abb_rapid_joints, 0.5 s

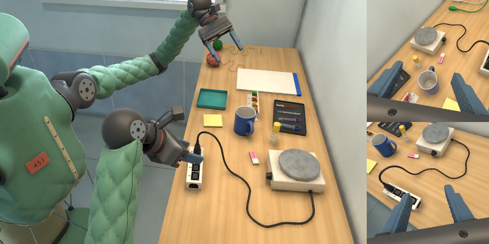R joints 73 24 -43 130 -112 95 35, 601 53 262, 45 58 -67, 81 -59 3, 52. L joints 15 72 31 125 -82 83 -24, 570 501 314, 69 -44 -57, -70 -60 -38, 77. Torso joints 447. Base. Camera 774 -423 780, -29 71 -64, 93 37 0
T_ROB_R: MoveAbsJ [72.9,24.4,-42.5,130.4,-111.5,95.2,34.7], vmax, fine, tool0;
T_ROB_R: g_MoveTo 51.5;
T_ROB_L: MoveAbsJ [15.3,71.7,31.3,125.1,-81.6,83.3,-23.9], vmax, fine, tool0;
T_ROB_L: g_MoveTo 77.0;
Set_torso [447.4];
Set_base [0.0,0.0,0.0];

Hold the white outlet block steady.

T_ROB_R: MoveAbsJ [89.2,17.0,-62.8,128.3,-110.0,99.5,62.2], vmax, fine, tool0;
T_ROB_L: MoveAbsJ [14.2,79.9,19.0,129.5,-72.7,83.1,-21.6], vmax, fine, tool0;
Set_base [-0.1,0.0,0.0];
